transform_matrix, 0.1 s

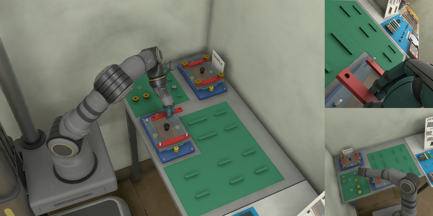R 421 73 881, 1 -1 -100, 6 -100 1, 13, tips 13 23 105, 19 49 106, 4 49 106. Base. Camera 89 -765 1923, 23 62 -75, 94 -35 0
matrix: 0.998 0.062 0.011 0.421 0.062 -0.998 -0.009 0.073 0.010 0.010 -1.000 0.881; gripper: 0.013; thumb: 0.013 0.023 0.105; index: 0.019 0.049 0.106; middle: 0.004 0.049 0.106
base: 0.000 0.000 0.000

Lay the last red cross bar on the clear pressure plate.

matrix: 0.998 0.059 0.004 0.401 0.059 -0.998 -0.006 0.093 0.003 0.006 -1.000 0.881; gripper: 0.000; thumb: 0.014 0.041 0.100; index: 0.017 0.038 0.102; middle: 0.003 0.043 0.103
